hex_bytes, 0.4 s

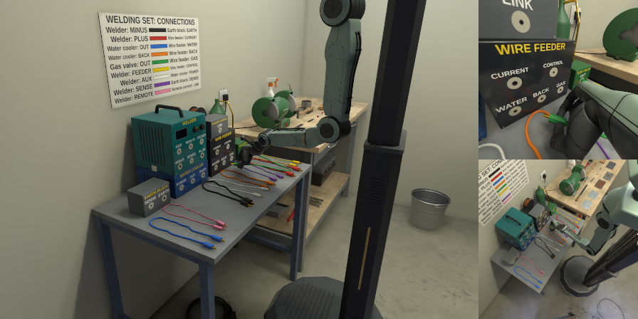R -9 636 1525, -50 87 -2, -5 0 100, 3, tips 21 40 127, 24 70 130, 8 54 76, -14 51 67. Base. Camera 1480, 0 37 93, 100 0 0

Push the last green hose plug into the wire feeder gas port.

7BE9B27FC652791B47FFF800800800800800800800800800800800800800800800
